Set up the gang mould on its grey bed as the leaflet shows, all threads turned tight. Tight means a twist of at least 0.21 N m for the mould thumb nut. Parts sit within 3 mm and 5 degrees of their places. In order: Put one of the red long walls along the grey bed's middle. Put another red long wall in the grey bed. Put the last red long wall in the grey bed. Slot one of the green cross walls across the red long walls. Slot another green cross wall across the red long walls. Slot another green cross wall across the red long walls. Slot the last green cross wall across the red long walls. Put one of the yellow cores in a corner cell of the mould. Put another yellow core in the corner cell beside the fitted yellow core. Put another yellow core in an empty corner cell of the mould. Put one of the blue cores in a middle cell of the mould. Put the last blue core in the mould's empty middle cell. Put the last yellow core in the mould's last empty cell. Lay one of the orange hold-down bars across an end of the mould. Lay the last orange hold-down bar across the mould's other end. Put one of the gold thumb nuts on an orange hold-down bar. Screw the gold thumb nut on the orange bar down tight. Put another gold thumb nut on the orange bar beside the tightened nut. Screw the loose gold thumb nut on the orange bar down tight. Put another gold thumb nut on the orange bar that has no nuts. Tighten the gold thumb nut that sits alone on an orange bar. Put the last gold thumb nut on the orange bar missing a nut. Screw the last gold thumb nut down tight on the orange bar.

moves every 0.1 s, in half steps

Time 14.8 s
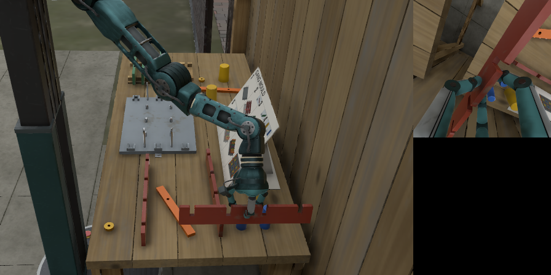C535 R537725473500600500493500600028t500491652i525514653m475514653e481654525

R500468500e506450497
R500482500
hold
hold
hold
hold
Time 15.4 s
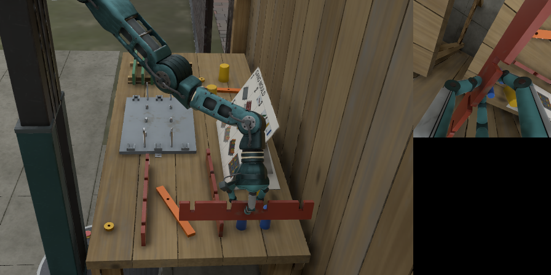C535 R537722473500600500493500600028t500491652i525514653m475514653e481648525

R497486503
R492474509
R478468518
R463470531
R444476549
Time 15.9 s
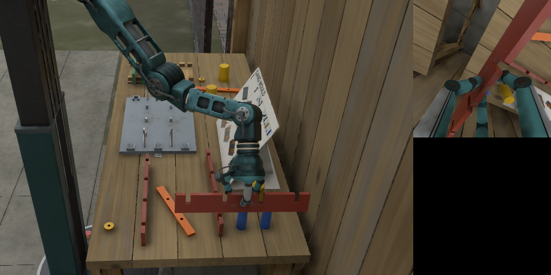C535 R532716477500600500493500600028t500491652i525514653m475514653e475657530

R428482564
R419490577501496501500
R413494586501494501500
R414496592501494501500
R417498595501492501500
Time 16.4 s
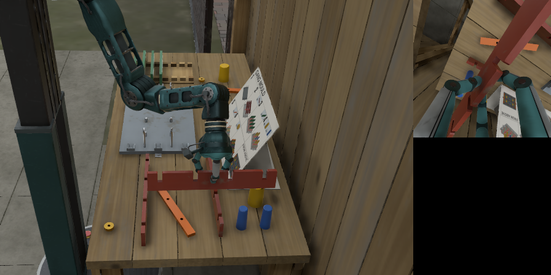C535 R510714498500600501490499599028t500491652i525514653m475514653e453676546

R420498597501488501500
R423498600501486501500
R427498601501482501500
R431500605501478501500
R436500609503476500500
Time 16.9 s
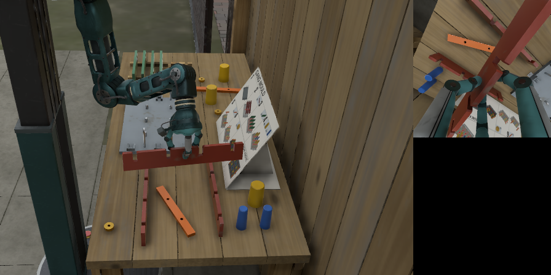C535 R489714526499600501475499597028t500491652i525514653m475514653e428683560

R440500610503472500500
R444500612503468500500
R449500616503464500500
R455500618503462500500
R459500619503458500500
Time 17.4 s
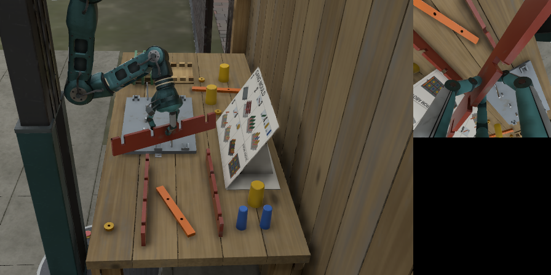C535 R474714556499600501447498585028t500491652i525514653m475514653e405681559

R463500621504456498500
R468502625504454498500
R473504627503452500500
R478506628504450501500
R481512631506448500500
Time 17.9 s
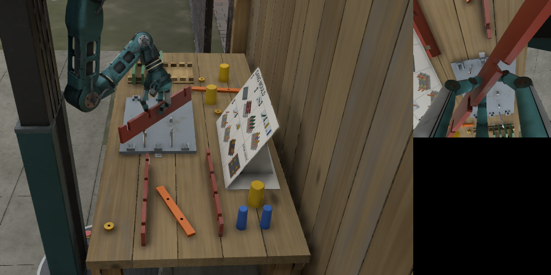C535 R465715589499600502416498554028t500491652i525514653m475514653e413681549

R484516631504448498500
R488524629504448498500
R492532628504450498500
R496546621503454500500
R500560613503460500500
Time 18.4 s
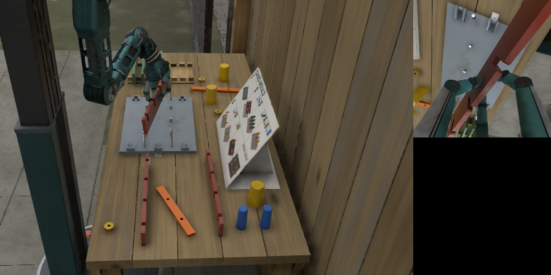C535 R461723622499600502401498510028t500491652i525514653m475514653e423683563

R503572589504470498500
R503580559504480498500
R501570531503488500500
R501552514
R500530506
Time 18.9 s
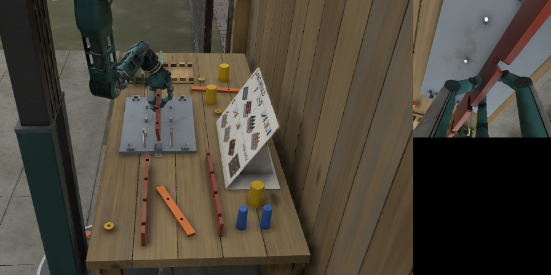C535 R462742636498600502400498493028t500491652i525514653m475514653e425682570

R500510503503500500500
hold
hold
hold
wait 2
R500500500502500504500
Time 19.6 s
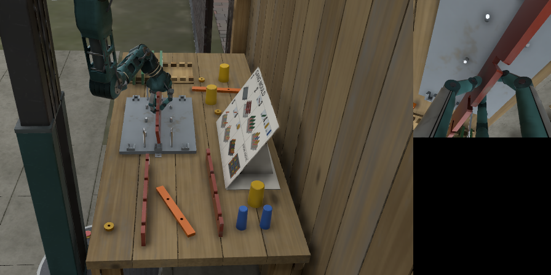C535 R462743636498600504400498493028t500491652i525514653m475514653e425682570

R503500500502498510500
R504500498502498513500
R504498498501500514500
R501498499501500511500
R501500499500500508500
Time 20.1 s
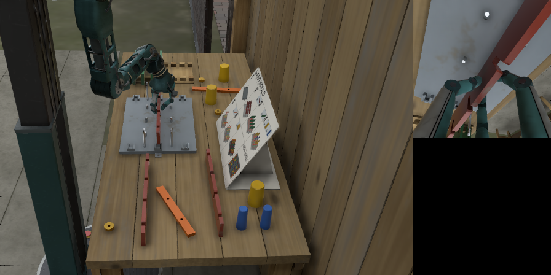C535 R462743636488599505401488492028t500491652i525514653m475514653e426682571

R500502500
R500504500
R500508500
R501510499
R501510499
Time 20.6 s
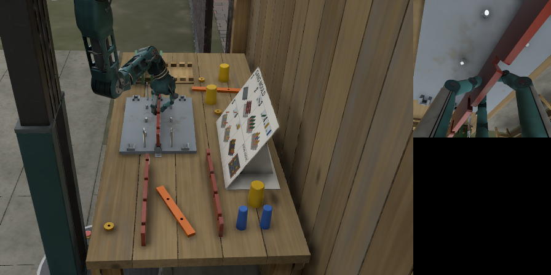C535 R462746636486599505401486492028t500491652i525514653m475514653e427682571

R500510497
R500510494
R500508494
R501506496
R501506499497500500500
